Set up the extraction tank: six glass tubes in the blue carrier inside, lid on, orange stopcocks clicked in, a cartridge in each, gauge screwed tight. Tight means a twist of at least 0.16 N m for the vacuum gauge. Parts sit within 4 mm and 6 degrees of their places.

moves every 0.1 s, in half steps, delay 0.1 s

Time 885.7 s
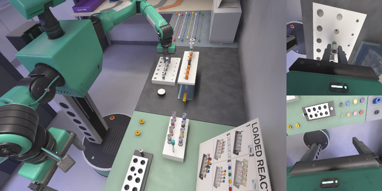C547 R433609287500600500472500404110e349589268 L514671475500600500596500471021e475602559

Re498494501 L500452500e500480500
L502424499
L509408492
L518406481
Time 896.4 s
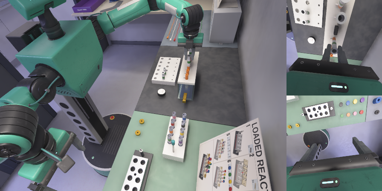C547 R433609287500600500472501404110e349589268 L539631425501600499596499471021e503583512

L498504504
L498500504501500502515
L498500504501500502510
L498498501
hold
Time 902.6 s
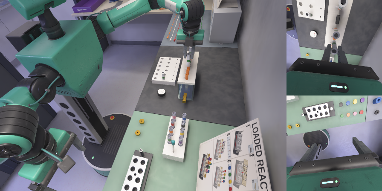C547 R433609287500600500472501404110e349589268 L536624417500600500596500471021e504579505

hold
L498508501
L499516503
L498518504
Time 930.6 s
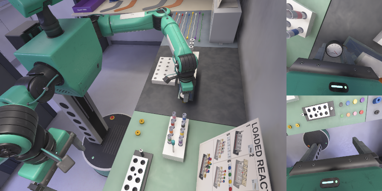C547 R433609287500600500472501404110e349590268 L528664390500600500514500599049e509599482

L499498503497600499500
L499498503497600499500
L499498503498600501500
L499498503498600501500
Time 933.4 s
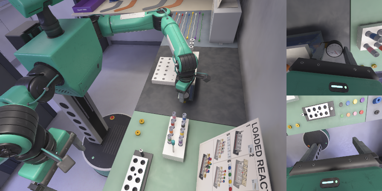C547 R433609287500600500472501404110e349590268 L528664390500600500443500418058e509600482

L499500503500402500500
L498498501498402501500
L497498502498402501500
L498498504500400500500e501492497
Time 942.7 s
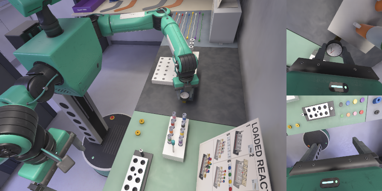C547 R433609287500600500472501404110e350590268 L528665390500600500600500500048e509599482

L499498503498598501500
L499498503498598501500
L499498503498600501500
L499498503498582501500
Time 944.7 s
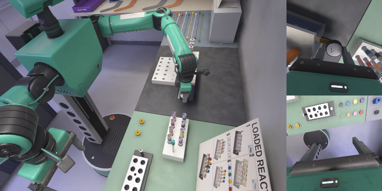C547 R433609287500600500472501404110e349589268 L528665390500600500485500401048e509599482

L499496503500516500500
L499498503500498500500
hold
hold
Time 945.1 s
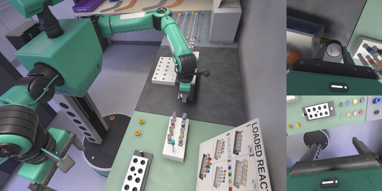C547 R433609287500600500472501404110e349589268 L528665390500600500479500402048e509599482

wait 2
L499498503500498500515
L499498503500498500512
hold
L497498502
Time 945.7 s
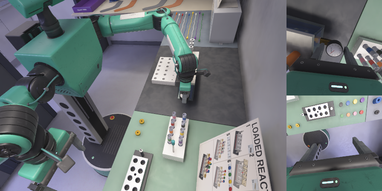C547 R433609287500600500472501404110e349589268 L528665390500600500479500402060e509599482

hold
L497486502
L497472502
L488450501
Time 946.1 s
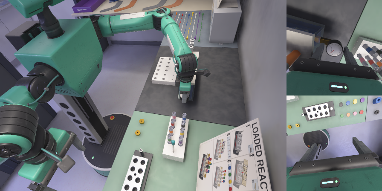C547 R433609287500600500472501404110e349590268 L528664390500600500480500402060e509599482

L478428500
L466418496
L453420495
L445424493
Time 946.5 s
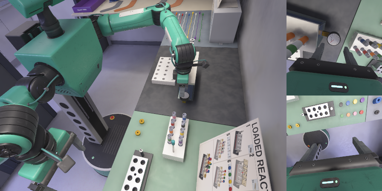C547 R433609287500600500472501404110e349590268 L524650389500600500480500402060e509592482

L442426493
L442430493
L445436493
L458452494
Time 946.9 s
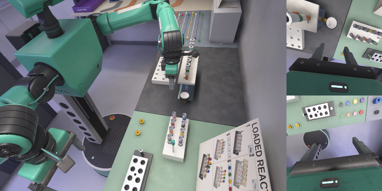C547 R433609287500600500472501404110e349589268 L510632387500600500480500402060e507582481

L473470499
L487484502
hold
hold
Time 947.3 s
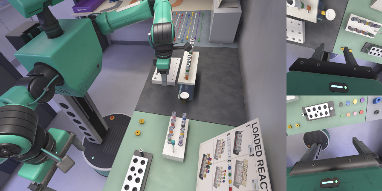C547 R433609287500600500472501404110e349589268 L505626386500600500480500402060e507579480

hold
hold
hold
hold
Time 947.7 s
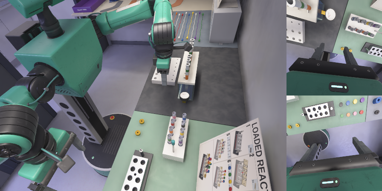C547 R433609287500600500472501404110e349589268 L505626386499600500480500402060e507579480

hold
hold
hold
hold
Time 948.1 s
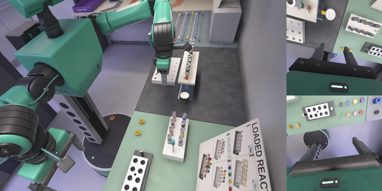C547 R433609287500600500472501404110e349589268 L505626386499600500480500402060e507579480

done
